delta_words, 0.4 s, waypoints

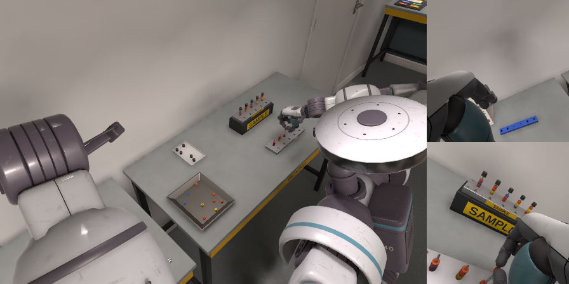R 368 1054 1186, -5 100 8, -56 -9 83, 0, tips 24 45 133, 28 71 135, 8 54 81. L -281 455 304, 0 100 0, 83 0 -56, 119, tips 21 14 152, 30 -130 154, 6 -130 154. Base. Camera 1130, -1 70 72, 100 2 0

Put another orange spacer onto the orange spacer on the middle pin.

R right 1 down 42 near 1 tipaway 0t501504498i500497499m500500500 L right 0 B500500500
